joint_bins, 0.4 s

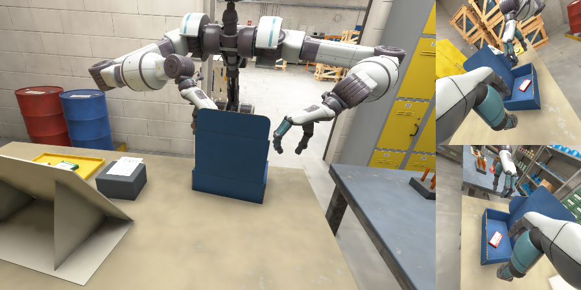R joints 88 38 -70 122 62 -66 17, 586 50 161, 1 1 -100, 47 88 2, 85, tips 21 5 153, 30 111 155, 6 111 154. L joints 74 85 -60 116 116 -44 -48, 584 347 164, 9 -16 -98, -46 87 -18, 56, tips 21 -20 153, 30 -96 155, 6 -96 155. Torso joints 460. Base. Camera 1319 291 498, -87 -23 -44, -28 96 6

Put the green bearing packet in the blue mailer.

128 164 139 135 168 138 82 187 128 127 128 128 128 128 128 129 128 128 128 128 128 128 128 128 120 128 128 128 128 128 128 128 128 128 128 128 128 128
